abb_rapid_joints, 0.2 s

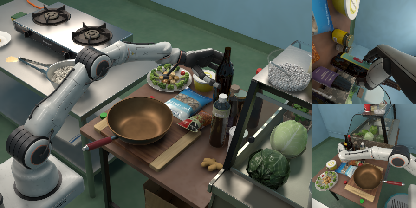R joints 1 53 61 -104 55 14, 897 -237 212, 2 -94 -33, 100 3 -3, 67, tips 25 23 176, 30 111 178, 5 111 178, -18 110 173, -39 108 155. Torso joints 431. Camera -419 -940 1236, 60 50 -62, 64 -77 1
MoveAbsJ [0.5,53.4,60.8,-104.3,54.7,14.4], vmax, fine, tool0;
g_MoveTo 66.5;
Set_thumb [24.5,23.3,176.4];
Set_index [29.6,111.2,178.1];
Set_middle [5.4,111.0,177.9];
Set_ring [-18.0,110.4,172.8];
Set_little [-39.4,107.8,155.2];
Set_torso [431.1];

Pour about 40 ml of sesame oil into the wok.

MoveAbsJ [-1.8,46.8,65.9,-95.9,58.9,3.5], vmax, fine, tool0;
g_MoveTo 51.6;
Set_thumb [23.0,60.0,167.5];
Set_index [29.0,89.1,174.1];
Set_middle [5.7,99.9,175.6];
Set_ring [-17.9,105.4,171.7];
Set_little [-39.3,108.1,155.2];
